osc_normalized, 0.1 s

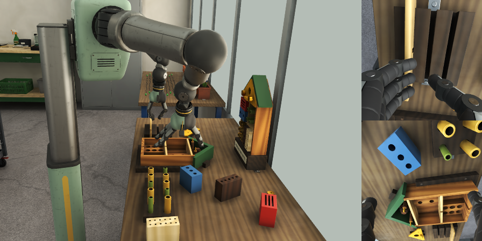R 313 -196 182, 10 30 -95, -94 33 1, 126, tips 0 -75 145, 23 95 135, 0 74 147, -23 95 135. L 369 337 109, -6 3 -100, 96 -27 -6, 17, tips 0 18 145, 23 -16 147, 0 -17 147, -23 -17 147. Base. Camera -92 -1209 659, 34 88 -33, 94 -35 4

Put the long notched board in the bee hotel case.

[0.000, 0.000, 0.000, 0.000, 0.000, 0.000, -1.00, 0.000, 0.000, 0.000, 0.000, 0.000, 0.000, 0.000, 0.000, 0.000, 0.000, 0.000, 0.000, -0.025, 0.133, -0.017, 0.000, 0.000, 0.000, 0.73, 0.000, 0.000, 0.000, 0.000, 0.000, 0.000, 0.000, 0.000, 0.000, 0.000, 0.000, 0.000, 0.000, 0.000, 0.000]
